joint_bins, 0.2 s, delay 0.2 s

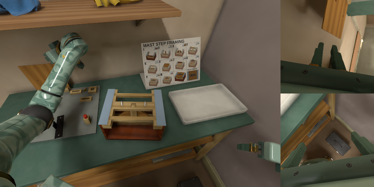R joints 35 68 -39 132 76 -95 82, 442 -311 103, 42 1 -91, 0 -100 -1, 110. L joints 46 36 -5 90 19 -135 109, 516 604 249, 3 90 -42, -100 5 3, 19. Torso joints 280. Base. Head 20 46. Camera 166 27 548, 65 24 -72, 34 -94 0

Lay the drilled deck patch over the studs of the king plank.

128 128 128 128 128 128 128 255 156 124 125 73 114 130 150 45 128 128 128 128 128 128
